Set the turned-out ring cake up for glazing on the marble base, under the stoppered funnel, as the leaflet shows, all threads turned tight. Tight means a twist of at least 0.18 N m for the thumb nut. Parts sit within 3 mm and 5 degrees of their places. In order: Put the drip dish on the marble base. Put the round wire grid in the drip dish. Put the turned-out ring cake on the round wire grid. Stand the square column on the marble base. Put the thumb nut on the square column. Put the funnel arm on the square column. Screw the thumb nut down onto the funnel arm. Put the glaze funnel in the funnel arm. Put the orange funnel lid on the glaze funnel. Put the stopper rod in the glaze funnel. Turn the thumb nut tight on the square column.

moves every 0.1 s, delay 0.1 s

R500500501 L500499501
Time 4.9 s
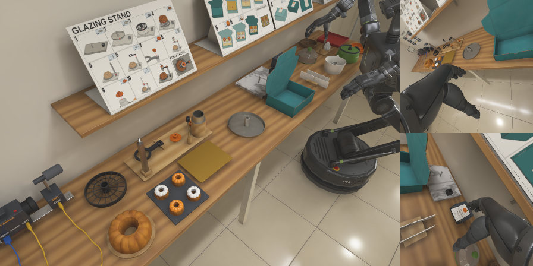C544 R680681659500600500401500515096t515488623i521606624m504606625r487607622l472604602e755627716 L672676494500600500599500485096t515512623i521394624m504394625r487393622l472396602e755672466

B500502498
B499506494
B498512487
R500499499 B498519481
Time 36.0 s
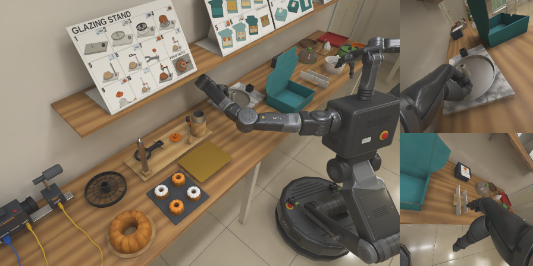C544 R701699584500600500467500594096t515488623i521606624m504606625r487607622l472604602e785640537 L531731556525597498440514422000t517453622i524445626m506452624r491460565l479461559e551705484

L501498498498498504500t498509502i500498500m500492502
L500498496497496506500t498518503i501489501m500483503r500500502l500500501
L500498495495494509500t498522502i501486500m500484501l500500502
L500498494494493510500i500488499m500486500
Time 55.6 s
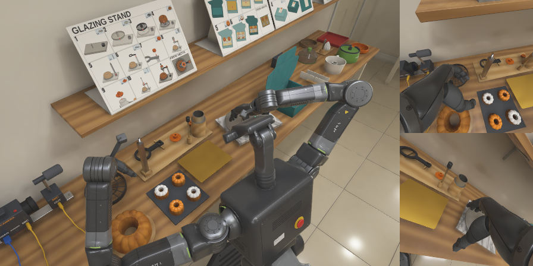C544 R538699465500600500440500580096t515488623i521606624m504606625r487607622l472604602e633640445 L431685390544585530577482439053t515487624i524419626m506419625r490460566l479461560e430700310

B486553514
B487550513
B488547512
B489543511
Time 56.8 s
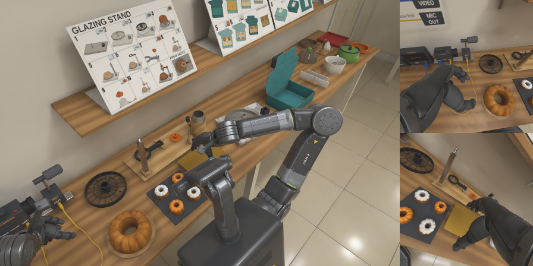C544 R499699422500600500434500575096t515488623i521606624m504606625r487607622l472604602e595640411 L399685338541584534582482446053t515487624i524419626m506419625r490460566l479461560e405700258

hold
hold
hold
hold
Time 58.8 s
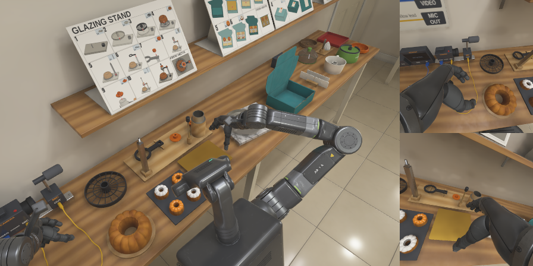C544 R517691442468595493456492589096t515488623i521606624m504606625r487607622l472604602e620665411 L398685337541585534582482446053t515487624i524419626m506419625r490460566l479461560e405700257

R510511517491501512500
R502514513491499511500e503549521
R493515509492496510500e497549525
R485516505492494509500e488545528
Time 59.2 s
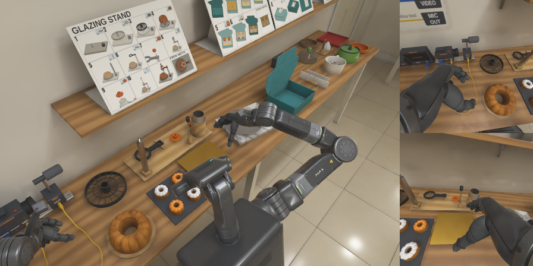C544 R520694449453586483459496591096t515488623i521606624m504606625r487607622l472604602e625684417 L398685337541585534582482446053t515487624i524419626m506419625r490460566l479461560e405700257

R477515501493492507500e482540531
R469514496494490505500e474537535
R463511490496488504500e468529536
R458510485498486502500e461521535
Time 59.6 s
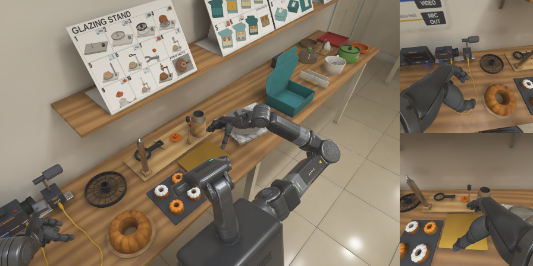C544 R512700449447579469450500586096t515488623i521606624m504606625r487607622l472604602e618700429 L398685337541585534582482446053t515487624i524419626m506419625r490460566l479461560e405700257

R456506480501485500500e458511533
R454504476502484498500e454503532
R455503472504485496500e454493528
R458503470507485494500e452488525
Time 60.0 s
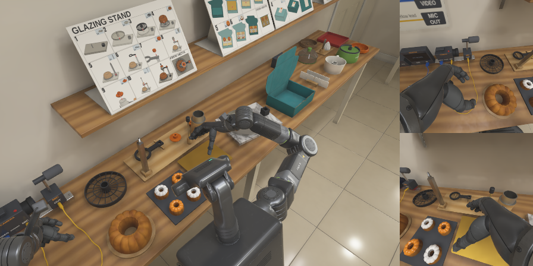C544 R495704442454579458433501575096t515488623i521606624m504606625r487607622l472604602e602706442 L398685338541585534582482446053t515487624i524419626m506419625r490460566l479461560e405700257

R461502469509486493500e454480520
R465502470511487493500e455477516
R468502471512488492500e456470511
R473504473513490492500e460470507
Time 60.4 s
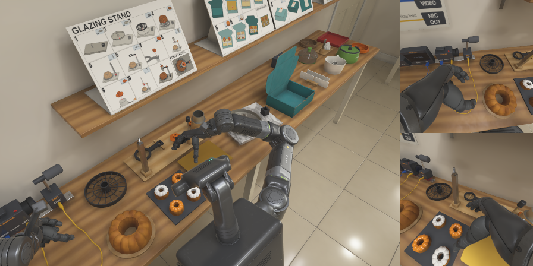C544 R479705430470587460420500560096t515488623i521606624m504606625r487607622l472604602e583699450 L398685337541585534582482446053t515487624i524419626m506419625r490460566l479461560e405700257

R477503476514491492500e464465502
R482504481514493492500e469467499
R485503485514494492500e471466496
R488503488513495492500e475469493
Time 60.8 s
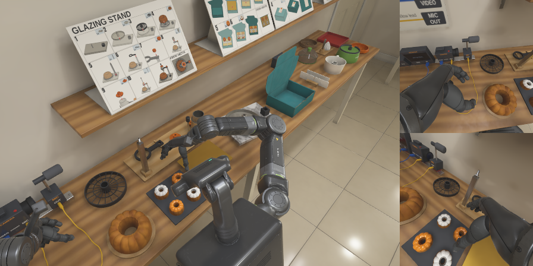C544 R470708421485595474413500550096t515488623i521606624m504606625r487607622l472604602e569687451 L398685337541585534582482446053t515487624i524419626m506419625r490460566l479461560e405700257

R491503491513496493500e479472493
R493502493512497494500e482476493
R495502495510498495500e485480493
R497500497508499496500e489482493
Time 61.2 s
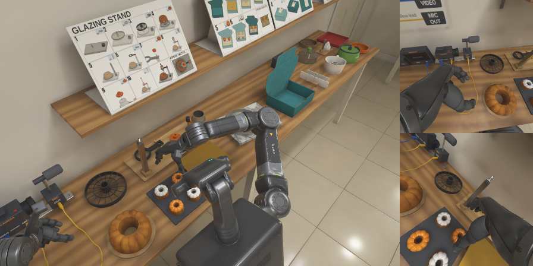C544 R466709418496599490410500544096t515488623i521606624m504606625r487607622l472604602e560675448 L398685337541585534582482446053t515487624i524419626m506419625r490460566l479461560e405700257

R499500499506499497500
R500500500504500499500
R500499500502500500500
R501499499501500500500
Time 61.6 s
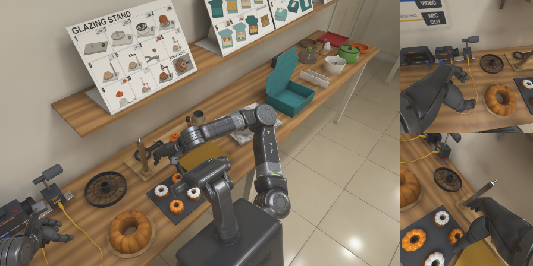C544 R465710417500600499410500543096t515488623i521606624m504606625r487607622l472604602e557670446 L398685337541585534582482446053t515487624i524419626m506419625r490460566l479461560e405700257

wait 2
R501499500
hold
R502499500
hold
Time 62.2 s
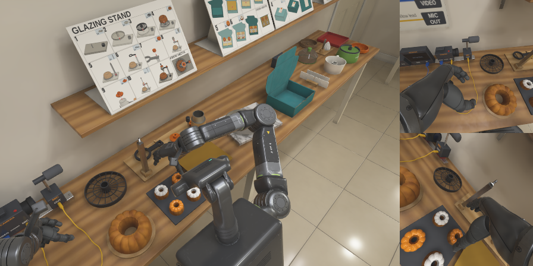C544 R465710417500600500410500543096t515488623i521606624m504606625r487607622l472604602e556670446 L398685337541585534582482446053t515487624i524419626m506419625r490460566l479461560e405700257

R502498500
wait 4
Ri501500500r500494501l500499500
Ri502500500m501500500r500467498l502482507
Rm502500500r502439474l505451500
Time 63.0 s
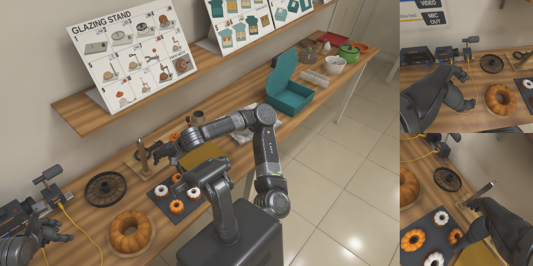C544 R465710417500600500410500543096t515488623i521606624m504606625r487605622l472604602e556670446 L398685337541585534582482446053t515487624i524419626m506419625r490460566l479461560e405700257

Ri502500500m502500500r502446453l507438474
Rr504471453l505458454
Rr502494474l503487462
Rr500499492l501500483
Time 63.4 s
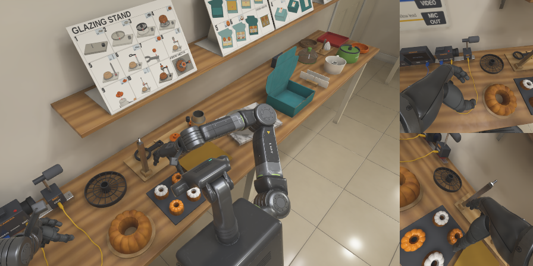C544 R465710417500600500410500543096t515488623i524605624m506606625r490541578l478538579e556670446 L398685337541585534582482446053t515487624i524419626m506419625r490460566l479461560e405700257

Rr500500495l501500494
R497499499t500505501i500492501m500495500r500501496l500500496e496496498
R487499497t500510501m500489500
R474499494t500508501i500493500m500495500
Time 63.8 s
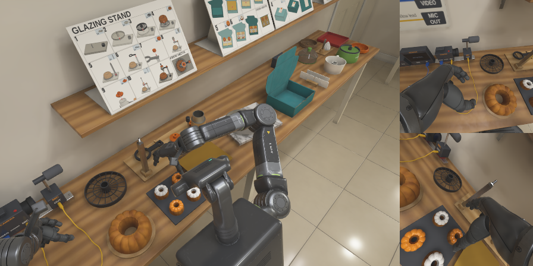C544 R465710417500600500410500543096t515489623i524603625m506605625r490540567l479539561e556670446 L398685337541585534582482446053t515487624i524419626m506419625r490460566l479461560e405700257

R461499490500501500500t500505500i500497500m500495500
R452500488t500505501i500497500r500500499
R448501487500502500500t500501500i500499500m500499500e448493483
R447505490500502501500m500499500
